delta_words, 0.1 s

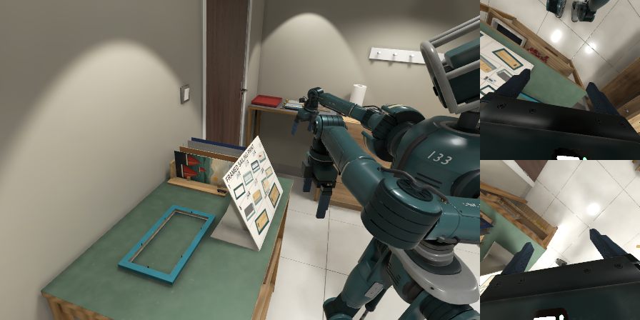R 357 519 1408, -14 97 18, 82 1 57, 110. L 225 434 640, 0 100 0, 9 0 -100, 110. Base. Camera 744, 3 45 89, 100 -6 0

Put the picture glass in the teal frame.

R right 0 L right 0 B505475553
